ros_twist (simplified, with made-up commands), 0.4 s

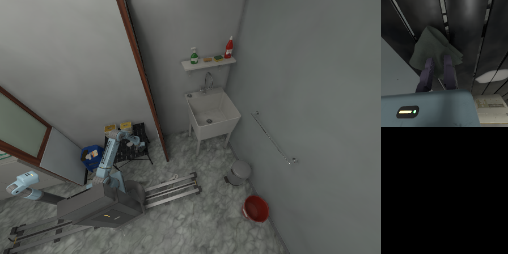R 426 -351 474, 0 -1 -100, 18 98 -1, 20. Base. Camera -623 -508 2057, 53 -28 -80, -46 -89 0

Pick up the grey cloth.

twist: {linear: {x: -0.003, y: -0.016, z: 0.000}, angular: {x: -0.01, y: 0.00, z: 0.00}}
gripper: {position: 0.009}
cmd_vel: {linear: {x: 0.000, y: 0.000}, angular: {z: 0.000}}
